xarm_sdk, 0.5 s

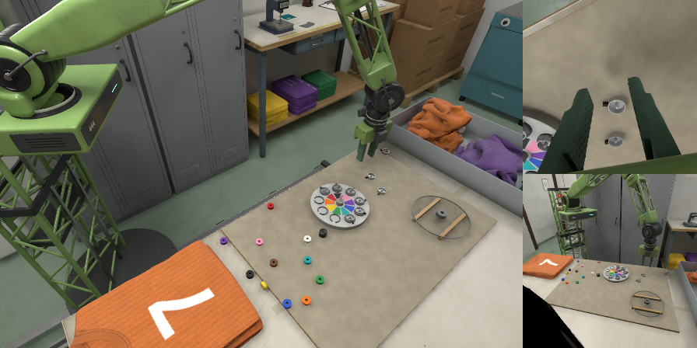R 971 20 61, 0 0 -100, 91 42 -1, 38. Base. Camera 580 -760 741, 4 73 -68, 100 -6 -1
arm.set_servo_cartesian([970.6, 20.1, 61.3, -179.7, 0.0, 115.0])
arm.set_gripper_position(307)
base.move(0.0, 0.0, 0.0)

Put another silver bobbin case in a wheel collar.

arm.set_servo_cartesian([1067.1, 90.8, 55.5, -180.2, -0.1, 109.7])
base.move(0.0, -0.1, 0.0)
